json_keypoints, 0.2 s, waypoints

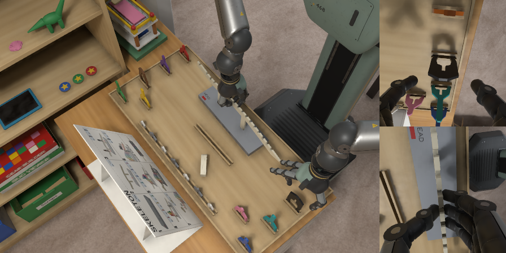R 477 -63 124, -10 1 -100, -99 4 10, 1, tips 0 -12 144, 23 7 146, 0 7 146, -23 7 146. L 530 312 127, 17 -2 -99, 0 100 -2, 77, tips 0 51 146, 23 -103 129, 0 -44 147, -23 -103 129. Base. Camera 971 438 1258, -25 -40 -88, -79 61 -5
{"right": {"points": [488.8, -64.8, 243.9, 487.7, -63.6, 123.5, 466.6, -62.7, 125.5], "thumb": [0.0, -12.0, 144.2], "index": [23.0, 6.9, 146.1], "middle": [0.0, 6.9, 146.1], "ring": [-23.0, 7.0, 146.2]}, "left": {"points": [509.9, 314.1, 245.7, 530.0, 360.8, 126.6, 530.3, 263.6, 128.2], "thumb": [0.0, 50.7, 145.6], "index": [23.0, -102.6, 129.1], "middle": [0.0, -44.2, 146.9], "ring": [-23.0, -102.6, 129.1]}, "base": [0.0, 0.0, 0.000]}

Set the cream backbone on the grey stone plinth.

{"right": {"points": [489.1, -65.0, 238.2, 487.4, -63.8, 117.8, 467.5, -63.0, 119.8], "thumb": [0.0, -0.5, 139.5], "index": [23.0, 0.5, 143.6], "middle": [0.0, 0.4, 143.6], "ring": [-23.0, 0.4, 143.5]}, "left": {"points": [511.8, 315.4, 240.5, 532.0, 357.4, 121.5, 532.3, 269.6, 123.0], "thumb": [0.0, 43.7, 145.6], "index": [23.0, -102.5, 129.2], "middle": [0.0, -39.2, 146.9], "ring": [-23.0, -102.5, 129.2]}, "base": [0.0, 0.1, 0.000]}
